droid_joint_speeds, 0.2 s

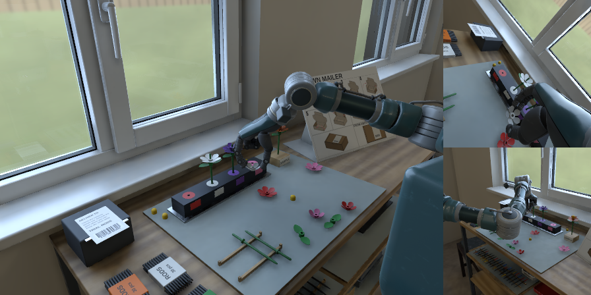R joints 75 36 -66 99 70 -70 15, 583 -19 938, -1 0 -100, 72 69 -1, 35, tips 16 21 125, 24 71 125, 7 71 126, -10 40 64, -21 39 58. Torso joints 618. Base. Camera -43 375 1329, 82 -40 -42, -45 -89 -3

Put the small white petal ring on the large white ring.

[0.35, -0.56, -0.11, -0.67, -0.10, -0.07, 0.23, 0.66, 0.000, 0.000, 0.000, 0.000, 0.000, 0.000, 0.000, 0.000, 0.000, 0.000, 0.000, 0.000, 0.000, 0.000, 0.000, 0.003, 0.000, 0.000, 0.00]
